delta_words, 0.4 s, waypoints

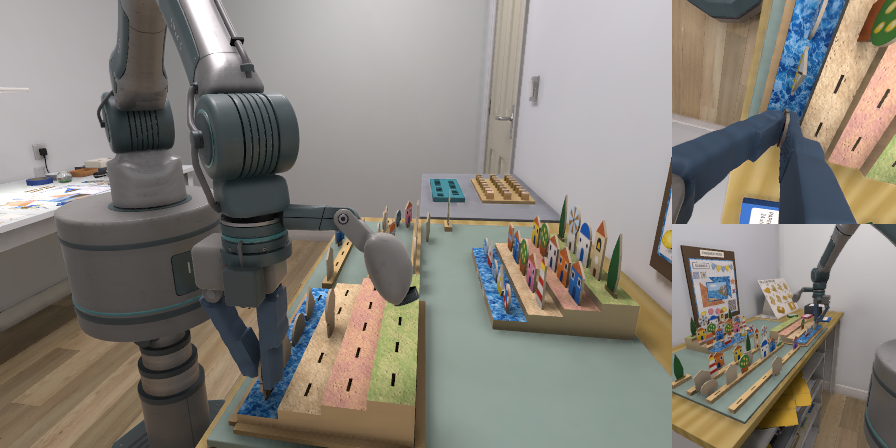R -82 280 384, 0 100 0, 98 0 -20, 2. Base. Camera 335, -1 29 96, 100 3 0

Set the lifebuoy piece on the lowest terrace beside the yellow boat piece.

R down 14 away 1 close 2 B500500500
